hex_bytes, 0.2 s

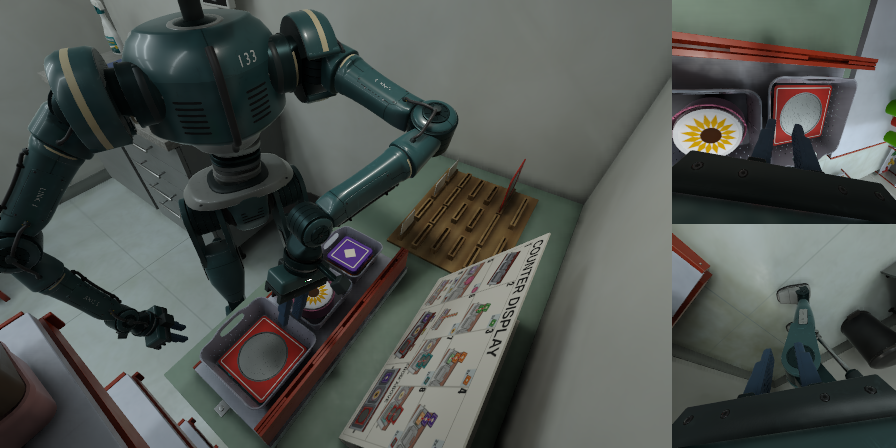R -508 944 473, 33 91 24, -43 -8 90, 30. L -108 580 325, -25 93 -27, -69 -37 -63, 24. Base. Camera 1509, -2 71 70, 100 3 0

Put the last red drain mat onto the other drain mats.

800800800800800800BAF84C5E26E88397C5923C91800800800
